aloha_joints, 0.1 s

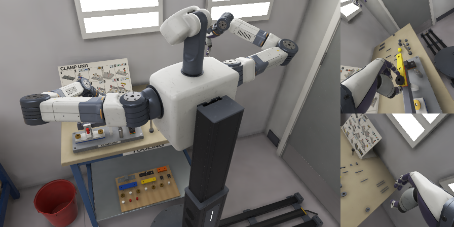R joints 74 93 -56 121 88 -70 20, 449 -401 386, 0 -1 -100, 99 17 0, 36, tips 15 21 124, 24 72 125, 6 72 125, -10 40 66, -22 39 59. L joints 86 57 -107 102 119 -48 -63, 478 189 166, -1 -1 -100, 1 100 -1, 18, tips 9 -24 124, 20 -70 126, 7 -44 72, -10 -41 65, -21 -40 59. Torso joints 832. Base. Camera -554 495 1015, 64 -43 -63, -55 -84 2
[1.508, 0.992, -1.860, 1.774, 2.079, -0.844, -1.098, 0.18, 0.009, -0.024, 0.124, 0.020, -0.070, 0.126, 0.007, -0.044, 0.072, -0.010, -0.041, 0.065, -0.021, -0.040, 0.059, 1.297, 1.629, -0.981, 2.110, 1.530, -1.222, 0.345, 0.37, 0.015, 0.021, 0.124, 0.024, 0.072, 0.125, 0.006, 0.072, 0.125, -0.010, 0.040, 0.066, -0.022, 0.039, 0.059, 0.832, 0.000, 0.000, 0.000]

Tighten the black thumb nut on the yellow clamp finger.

[1.508, 0.992, -1.860, 1.774, 2.079, -0.845, -1.098, 0.13, 0.016, -0.029, 0.123, 0.016, -0.064, 0.125, 0.007, -0.044, 0.072, -0.010, -0.041, 0.065, -0.021, -0.040, 0.059, 1.297, 1.628, -0.981, 2.110, 1.530, -1.222, 0.346, 0.37, 0.015, 0.021, 0.124, 0.024, 0.072, 0.125, 0.007, 0.072, 0.125, -0.010, 0.040, 0.066, -0.021, 0.039, 0.059, 0.832, 0.000, 0.000, 0.000]
